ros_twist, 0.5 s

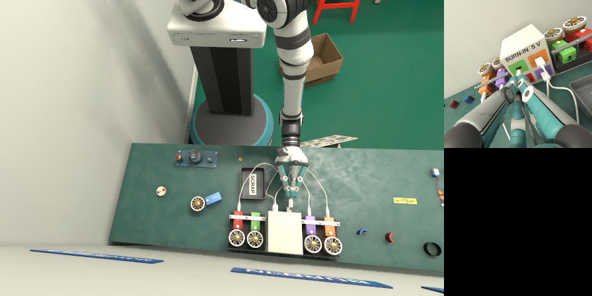R 594 356 891, 97 9 -21, -19 -17 -97, 0, tips 0 -7 150, 9 -3 151, 6 7 151, -4 6 151, -10 -3 152. Base. Camera 775 255 1681, -36 -18 -92, -16 98 -13

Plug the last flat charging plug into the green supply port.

twist: {linear: {x: 0.006, y: 0.002, z: -0.001}, angular: {x: -0.48, y: -0.05, z: 0.11}}
gripper: {position: 0.008}
thumb: {thumb_x: 0.000, thumb_y: 0.000, thumb_z: 0.000}
index: {index_x: 0.000, index_y: 0.000, index_z: 0.000}
middle: {middle_x: 0.000, middle_y: 0.000, middle_z: 0.000}
ring: {ring_x: 0.000, ring_y: 0.000, ring_z: 0.000}
little: {little_x: 0.000, little_y: 0.000, little_z: 0.000}
cmd_vel: {linear: {x: 0.000, y: 0.000}, angular: {z: 0.000}}
